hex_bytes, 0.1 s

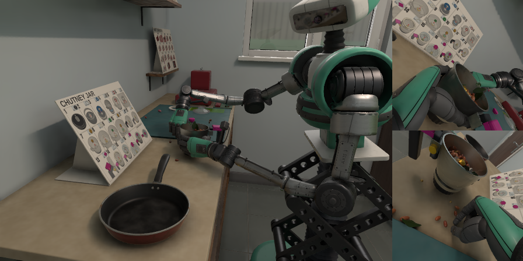R -52 426 1136, 0 100 0, -20 0 -98, 0, tips 15 38 124, 16 56 126, 6 44 74, -10 40 66, -21 39 59. L 6 368 1020, -7 8 99, 100 0 6, 96, tips 12 8 124, 21 -112 120, 3 -107 125, -13 -103 122, -28 -101 104. Base. Camera 1244, 1 32 95, 100 -3 0

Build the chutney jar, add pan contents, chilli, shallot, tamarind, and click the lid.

800800800800800800FFF800800800800800800800800800800800800800800800800800800800800800183800800800800800800800800800800800800800800800800800800
